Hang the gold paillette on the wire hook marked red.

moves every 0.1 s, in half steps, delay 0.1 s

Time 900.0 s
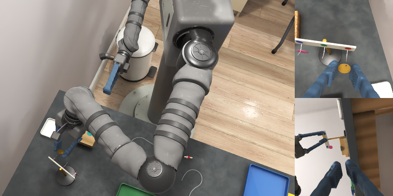C564 R485798395467500406500600500008e525778536 L450774323471586458421502561023e526698292

hold
hold
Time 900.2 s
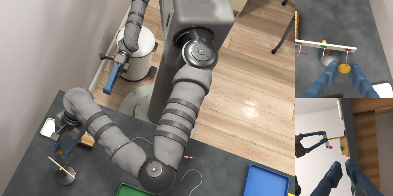C564 R485798395467500406500600500008e525778536 L449774323471586458421502561023e526699292

L498500499500502500500
hold
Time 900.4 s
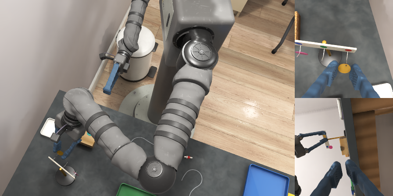C564 R485798395467500406500600500008e525778536 L449774322471586459421502561023e526699292

hold
hold
L500502500
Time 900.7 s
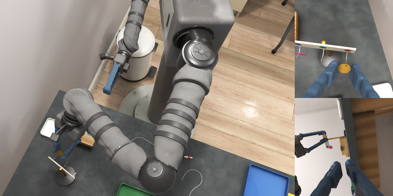C564 R485798395467500406500600500008e525778536 L449774322470586459421502561023e526699292

L501502498
L499504497
L497504495
